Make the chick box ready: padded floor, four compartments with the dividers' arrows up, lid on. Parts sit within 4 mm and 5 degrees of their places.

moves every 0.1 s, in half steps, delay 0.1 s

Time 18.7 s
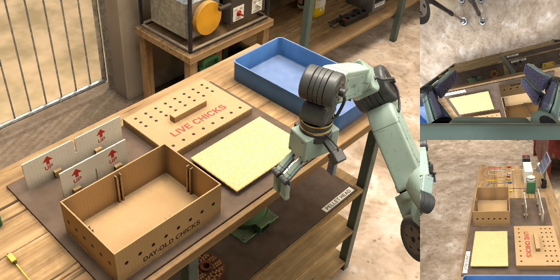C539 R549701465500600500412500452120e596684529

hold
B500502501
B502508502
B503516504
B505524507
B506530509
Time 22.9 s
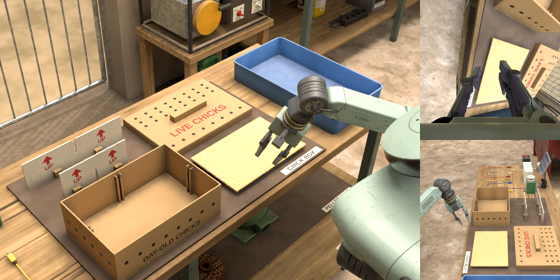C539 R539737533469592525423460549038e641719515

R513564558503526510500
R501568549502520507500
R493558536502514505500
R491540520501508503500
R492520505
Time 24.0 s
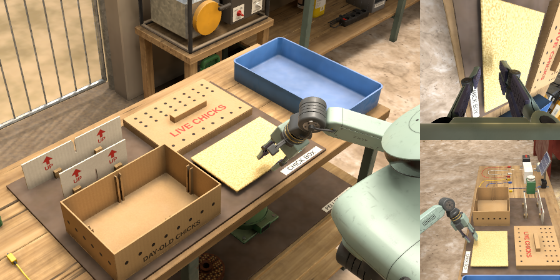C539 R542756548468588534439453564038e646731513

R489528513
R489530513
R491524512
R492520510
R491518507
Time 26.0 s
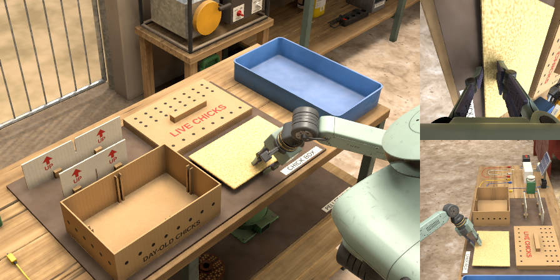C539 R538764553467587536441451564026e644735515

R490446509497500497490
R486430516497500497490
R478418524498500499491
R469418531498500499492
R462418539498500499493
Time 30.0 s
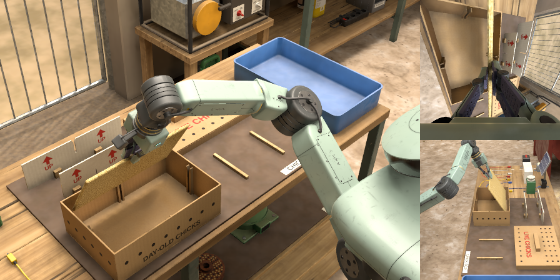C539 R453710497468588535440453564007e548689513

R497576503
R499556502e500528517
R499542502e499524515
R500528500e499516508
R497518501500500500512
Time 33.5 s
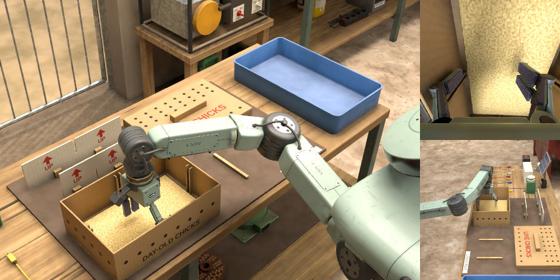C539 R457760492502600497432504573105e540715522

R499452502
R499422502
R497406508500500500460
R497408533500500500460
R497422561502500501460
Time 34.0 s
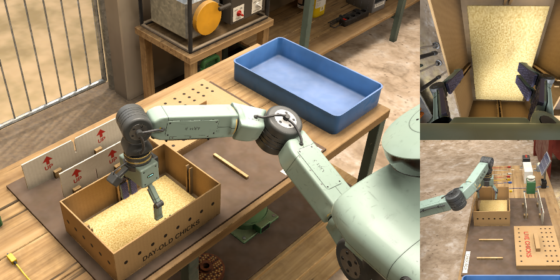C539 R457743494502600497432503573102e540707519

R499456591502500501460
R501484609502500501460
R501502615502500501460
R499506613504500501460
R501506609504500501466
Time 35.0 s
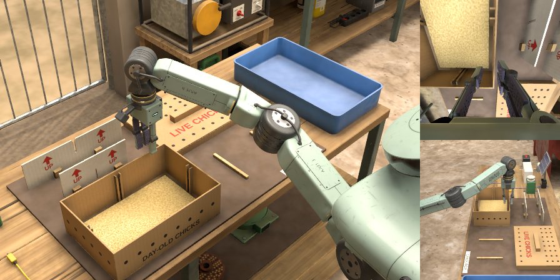C539 R457735540501600499432501573030e538705517

hold
hold
hold
B506504500
B515511500
B527519500
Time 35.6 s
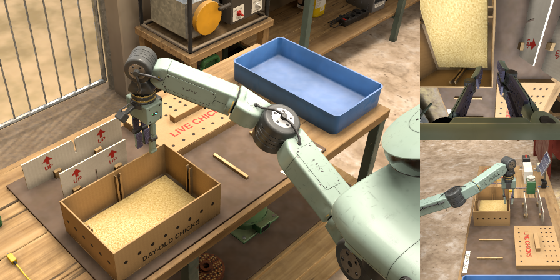C539 R456735541500600500432500573030e537705517

R495506502500500500500 B537526501
B544531501
B548534501
B550536501
B550536501
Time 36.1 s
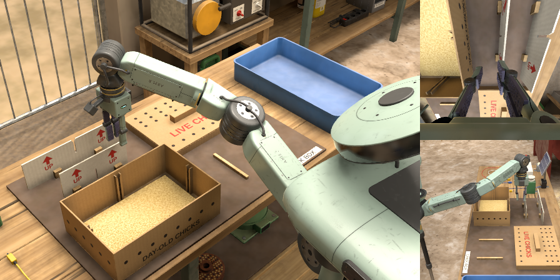C539 R433735550500600500432500573030e514705526

B549535501
B544531501
B535525500
B525518500
B515511500
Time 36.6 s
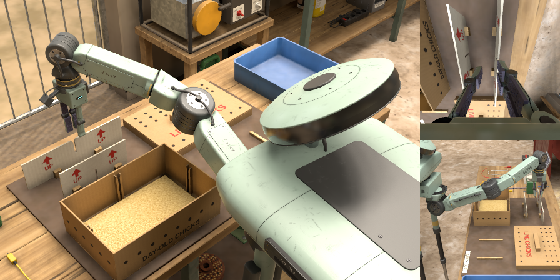C539 R404736560500600500431500573030e486705536

hold
R503498499
hold
hold
hold
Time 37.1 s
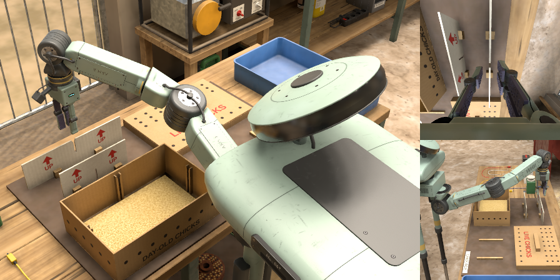C539 R400735561500600500431500573030e482705538

hold
hold
R502516501
R503532503
R505544504
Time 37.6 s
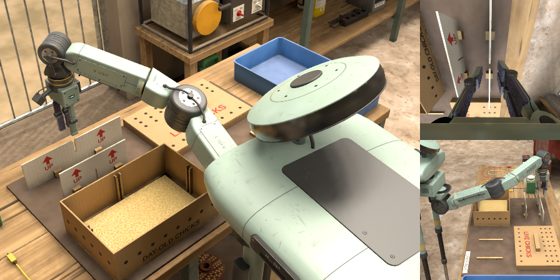C539 R400737561500600500431500573030e482705539

R505546504498502499500
R502542501
R502538501500500500470
R500530500
R500526500
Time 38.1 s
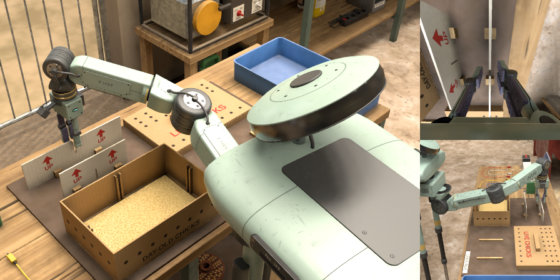C539 R401748562500600500432500573028e486711543

hold
hold
R500500500
hold
hold
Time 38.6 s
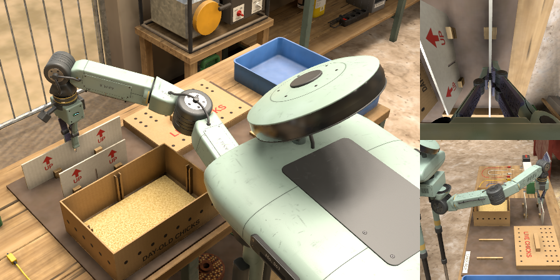C539 R401751562500600500432500573004e487712544

R500496500
R500478500
R500454500
R503428499
R505410493
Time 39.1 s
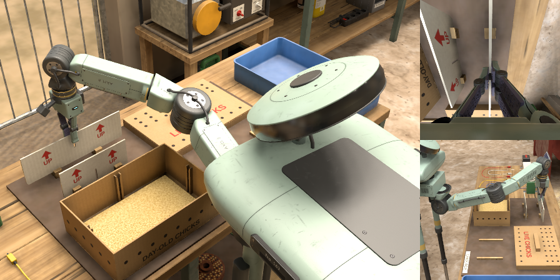C539 R401745562500600500432500573003e486710542

R516400480
R529406466
R549424448500502500500
R563450432
R572474424
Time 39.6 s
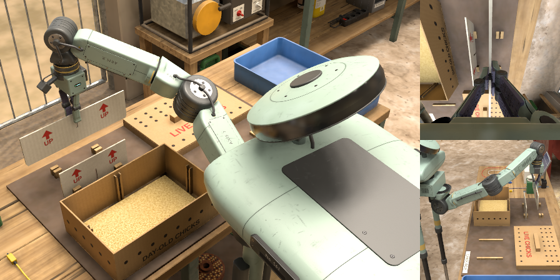C539 R409722553499600501432499573003e489698539

R576490419
R574500419
R575504417
R575504417
R577502417
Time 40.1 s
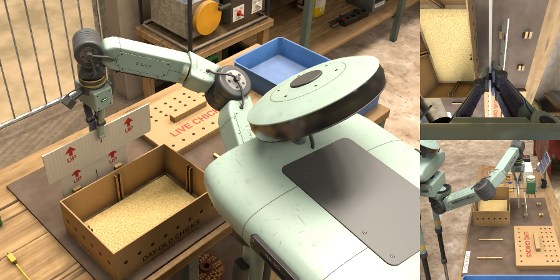C539 R429720532499600501432499573003e509695545

R578502415
R575502417
R571502422
R565502428
R550502444
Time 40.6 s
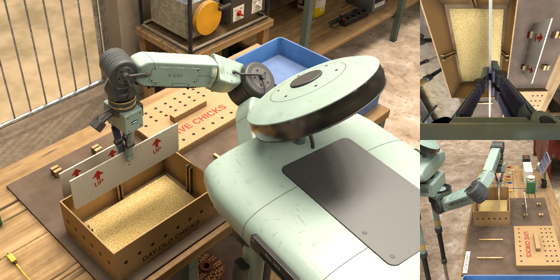C539 R449720511499600501432499573003e524693547

R535500462
R517500483
hold
hold
hold
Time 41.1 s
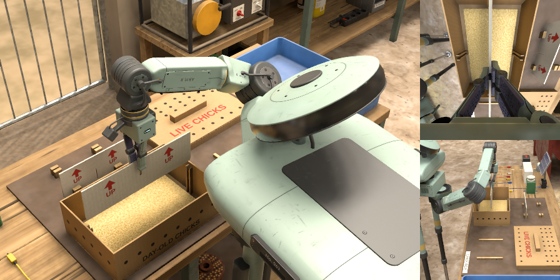C539 R455720504500600500432500574003e528692546

R499514497
R497530497501498498500
R497536497
R498534499
R500538500
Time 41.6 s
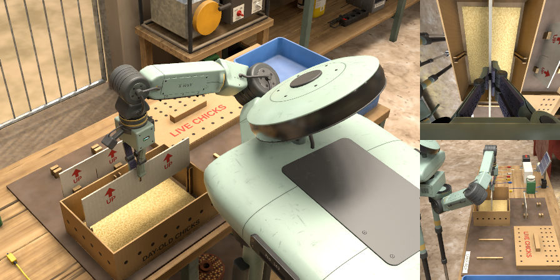C539 R455726503501600500432500573003e527693547

R502546501
R500558500
R500564500
R500562500
R500554500
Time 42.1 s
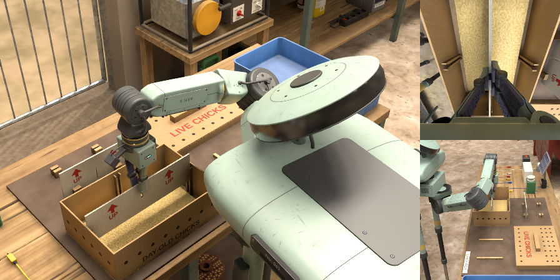C539 R455740503501600500432500573003e528699550

R500540500
R500528500
R502514501
R500504500
hold
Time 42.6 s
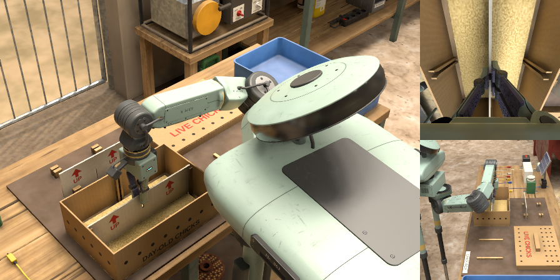C539 R455748503501600500432500573003e529703552

hold
R500502500500500500524
hold
hold
hold
hold
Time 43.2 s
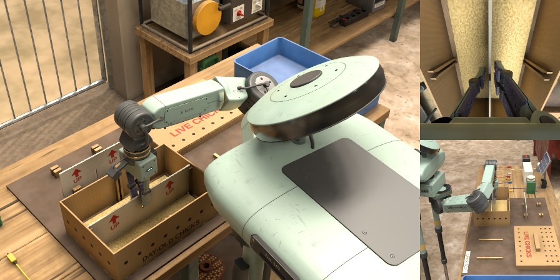C539 R455749503501600500432500573022e529703552

hold
R497488501
R497470503
R484452513
R463440531
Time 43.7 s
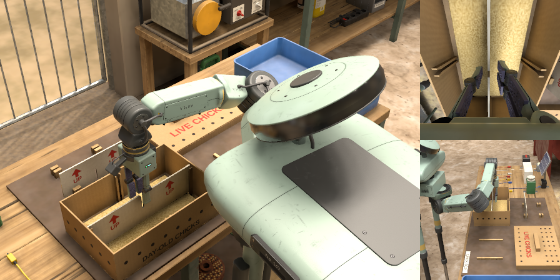C539 R454744504501600500432500573030e529702551

R442448547
R430466558
R420482567
R420494569
R420502569
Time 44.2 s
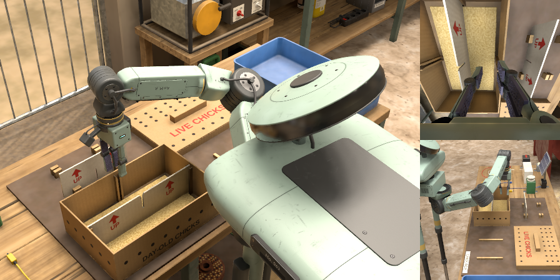C539 R437734518501600500432501573030e519699549

R418506568
R420512567
R427522561501500503500
R439528550
R461528532
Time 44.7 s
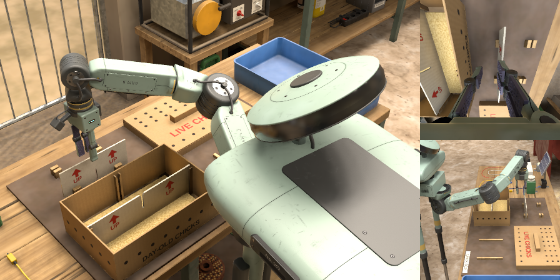C539 R417737535501600499432501573030e503702547

R478520520
R491508507
hold
hold
hold
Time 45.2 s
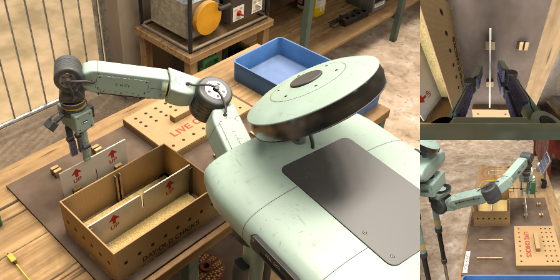C539 R412740538500600500432501573030e498704546

R500516500499502502500
R498532499
R500540500
R500536500502500501470
R501532498
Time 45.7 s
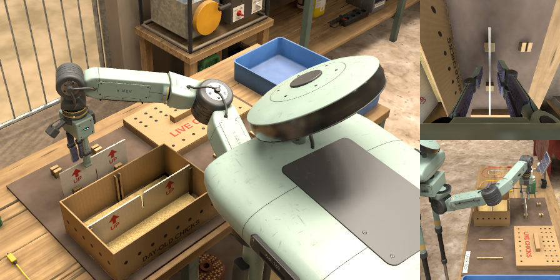C539 R412747538500600500432500574030e499707548

R500526500
R500516500
hold
hold
hold
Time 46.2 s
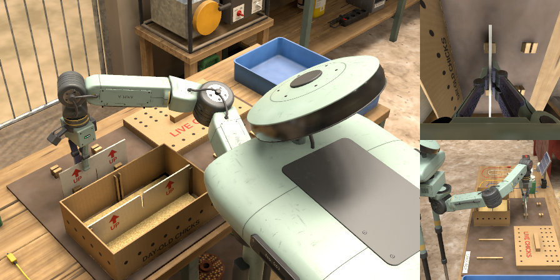C539 R412751538499600500432499574004e500709549

hold
R500496500
R500478500
R500452500500502500500
R501426498500512500500
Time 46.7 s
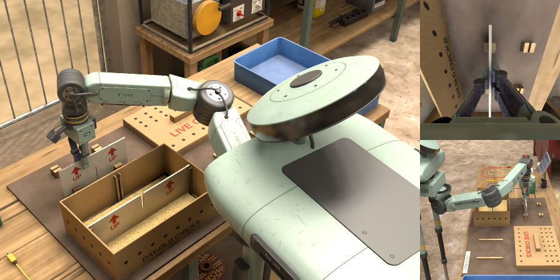C539 R412748538499600500432499574003e500708549

R506408494500524500500
R518402485500532500500
R530412477500536500500
R530440477500538500500
R524468481498538499500
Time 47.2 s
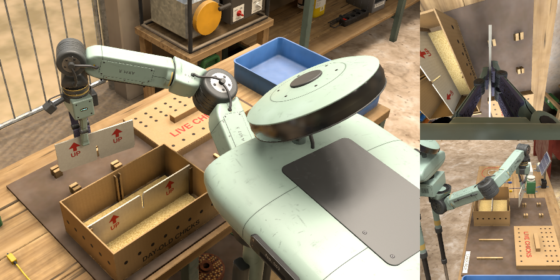C539 R417725535499600501453499588003e501696544

R521482484498538499500
R524486481501538498500
R527488478501538498500
R529490479500538500500
R532492477498540499500e528494504
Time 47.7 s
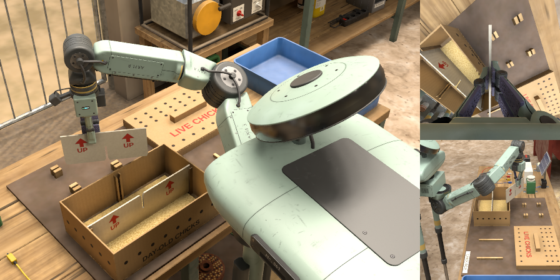C539 R423721529500600501487499599003e507690542

R535494474498538499500e521510512
R536500473498538499500e524508509
R536502473500538500500e531496503
R536500471500538500500e523504506
R536500471500538500500e523508508
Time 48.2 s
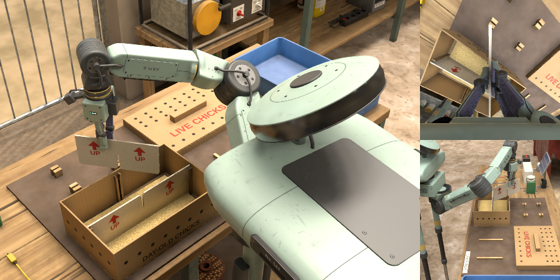C539 R433720523499600501522499597003e515689543

R538500471498538499500
R538500471498538499500
R536500471498538499500e522500504
R536500473499538497500e516510508
R536502473499538497500e521500501
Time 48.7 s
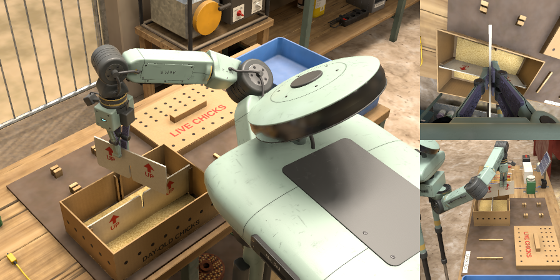C539 R443720515499600501555500584003e522689544

R533502474500534500500e521500501
R525500479500526500500e513506505
R517502487498516499500e504510506
R508500495499508497500e501506504
hold
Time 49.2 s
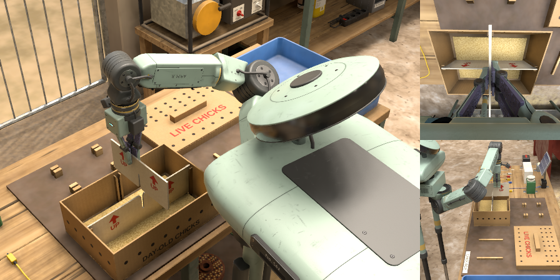C539 R450720509500600501573500568003e526690545

R500500500500500500500
hold
R500502500
R500514500
R500528500499498502500
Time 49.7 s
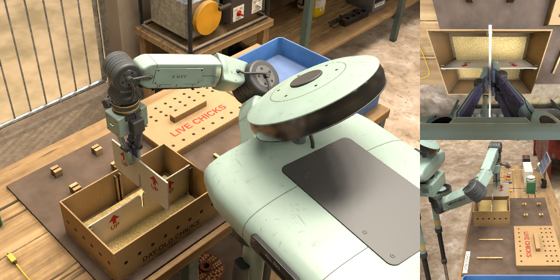C539 R450721509500600501573499568003e526690545

R500534500
R500536500
R498538499
R500546500
R500558500
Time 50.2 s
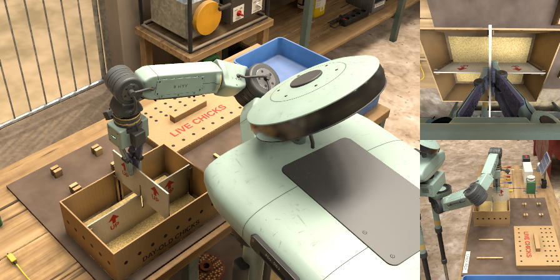C539 R450730509499600500573500568003e527694548

R500566500
R500562500
R500552500
R500540500e500524511
R500530500
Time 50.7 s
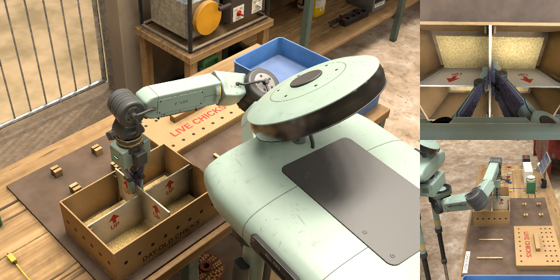C539 R450746509499600500573500568003e529700550

R500514500
hold
hold
R502504501500500500524
hold
hold
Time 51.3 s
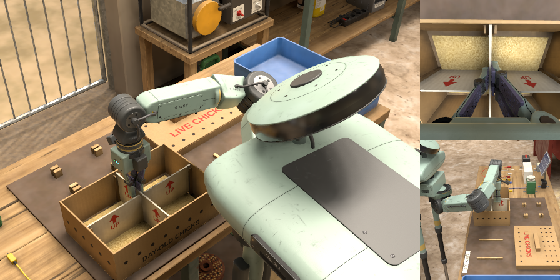C539 R450748509499600500573500568003e528703552

hold
hold
hold
R500496500
R501478503
